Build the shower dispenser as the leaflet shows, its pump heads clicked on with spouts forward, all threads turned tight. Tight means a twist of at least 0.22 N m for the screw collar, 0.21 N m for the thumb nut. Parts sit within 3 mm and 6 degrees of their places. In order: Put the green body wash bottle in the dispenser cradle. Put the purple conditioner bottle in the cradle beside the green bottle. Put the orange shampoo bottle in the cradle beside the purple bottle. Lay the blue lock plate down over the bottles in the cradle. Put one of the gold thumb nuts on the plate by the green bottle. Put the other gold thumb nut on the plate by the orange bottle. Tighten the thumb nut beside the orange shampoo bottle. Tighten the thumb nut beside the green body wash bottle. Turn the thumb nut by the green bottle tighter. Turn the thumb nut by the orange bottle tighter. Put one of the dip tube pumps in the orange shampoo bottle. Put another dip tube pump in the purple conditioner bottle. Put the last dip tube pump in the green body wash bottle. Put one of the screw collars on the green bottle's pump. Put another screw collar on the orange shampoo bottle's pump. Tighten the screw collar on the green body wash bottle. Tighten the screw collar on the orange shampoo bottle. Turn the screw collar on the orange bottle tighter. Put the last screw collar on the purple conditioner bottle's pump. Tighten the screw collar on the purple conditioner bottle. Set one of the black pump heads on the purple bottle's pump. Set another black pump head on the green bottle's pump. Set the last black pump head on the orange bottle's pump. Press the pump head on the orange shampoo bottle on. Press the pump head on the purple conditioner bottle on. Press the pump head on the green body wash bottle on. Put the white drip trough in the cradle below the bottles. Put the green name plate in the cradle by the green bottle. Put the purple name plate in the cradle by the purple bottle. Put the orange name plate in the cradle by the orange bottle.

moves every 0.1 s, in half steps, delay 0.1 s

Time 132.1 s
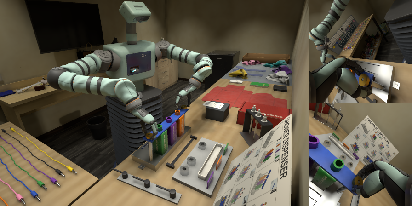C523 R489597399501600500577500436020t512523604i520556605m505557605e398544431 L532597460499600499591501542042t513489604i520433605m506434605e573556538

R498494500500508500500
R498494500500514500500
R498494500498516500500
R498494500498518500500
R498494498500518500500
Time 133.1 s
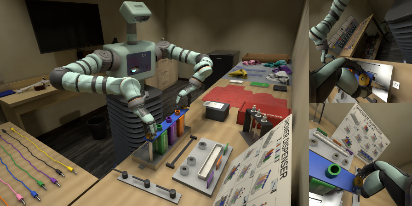C523 R489597400501600500558500419020t511523604i520555605m505557605e401544431 L532597460499600499591501542042t513489604i520433605m506434605e573556538

hold
hold
R496494499500508500500
R496494499500516500500
R496494499500518502500
R496494499500518502500t507529488m500484493
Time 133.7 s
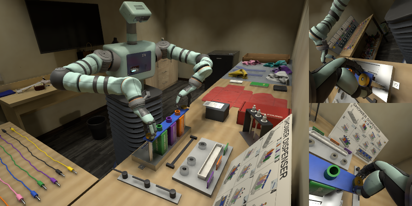C523 R489597400501600500553499415020t510523604i520555605m505557605e402544430 L532597460499600499591501542042t513489604i520433605m506434605e573556538

R496494499500518500500
R494494499498518500500
R494494501498518500500
R496494501500516500500
R494494501500512500500
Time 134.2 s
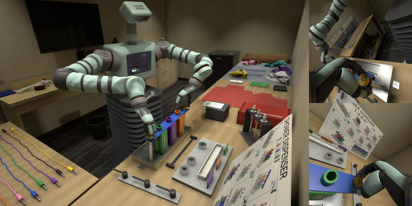C523 R489597399501600500537499407020t510523604i520555605m506557605e405545430 L532597460499600499591501542042t513489604i520433605m506434605e573556538

hold
Rt509529488
hold
hold
R494496499500508502500
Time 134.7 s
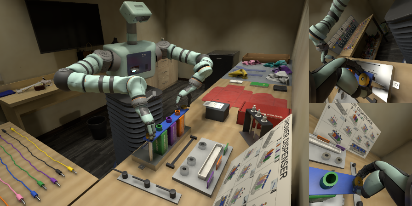C523 R489597399501600500534499406020t510523604i520555605m506557605e405545430 L532597460499600499591501542042t513489604i520433605m506434605e573556538

R494494501500516502500t510529488m498483493
R494494501500518500500
R494496499500518500500
R494494501500518500500
R494494501500518502500
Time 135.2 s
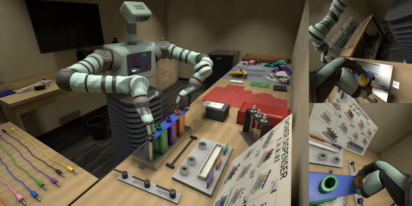C523 R489597399501600500523500403020t512523604i520554605m506557605e408545429 L532597460499600499591501542042t513489604i520433605m506434605e573556538

R494496501500520502500
R492496501498518500500
R492494501498512500500
hold
hold
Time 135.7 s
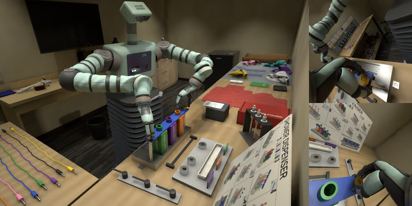C523 R490597399501600499510499400020t512523604i520554605m506558606e411545428 L532597460499600499591501542042t513489604i520433605m506434605e573556538

R492496501500510502500
R492496501500516502500
R492496501500518500500
R492496501500520500500t510529487m499482492
R492496501500520500500e518490497
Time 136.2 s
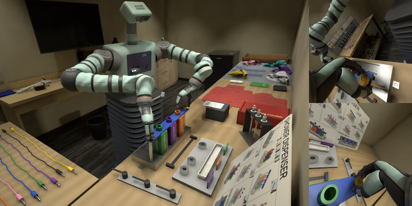C523 R490597399501600499501499400020t511523604i520554605m506558606e413545428 L532597460499600499591501542042t513489604i520433605m506434605e573556538

R490496502500520502500e522494498
R490494502500520502500e520500498
R490496502500518500500
R490496502500512500500
Rt512529487m497481491
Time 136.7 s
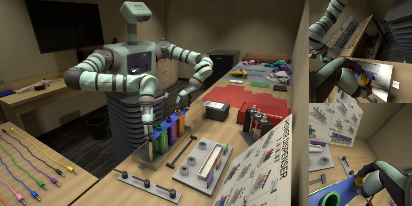C523 R490597399501600499485499401020t511523604i521554605m508559606e417544428 L532597460499600499591501542042t513489604i520433605m506434605e573556538

hold
hold
R490496502500512502500
R490494502500518502500t513530487m497480491
R490496502502520500500
